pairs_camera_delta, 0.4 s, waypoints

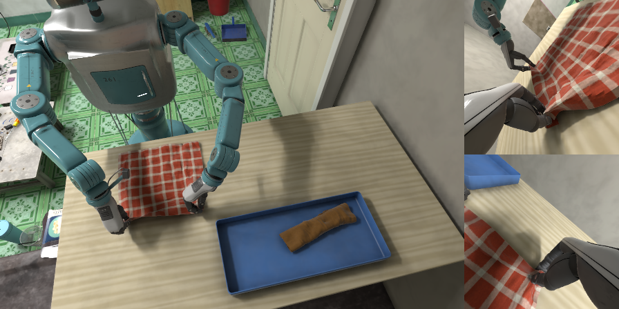R -334 214 880, 5 34 94, 22 91 -34, 0, tips 15 37 125, 19 49 125, 5 47 125. L -106 171 903, 9 70 71, 93 -32 20, 0, tips 18 -43 124, 20 -58 125, 4 -49 126. Base. Camera 877, -2 -54 -84

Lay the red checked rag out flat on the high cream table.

R: position x=+1 y=+4 z=+1 rotation rx=-0.4 ry=+0.1 rz=+0.1 thumb thumb_x=+2 thumb_y=+17 thumb_z=-6 index index_x=+1 index_y=-11 index_z=-5 middle middle_x=+0 middle_y=-4 middle_z=-3 | L: position x=+1 y=+3 z=+2 rotation rx=-0.2 ry=+0.1 rz=-0.2 thumb thumb_x=-3 thumb_y=-6 thumb_z=-2 index index_x=+0 index_y=+3 index_z=-1 middle middle_x=+0 middle_y=+5 middle_z=-2 | base forward=+0 left=+0 turn_left=+0.0
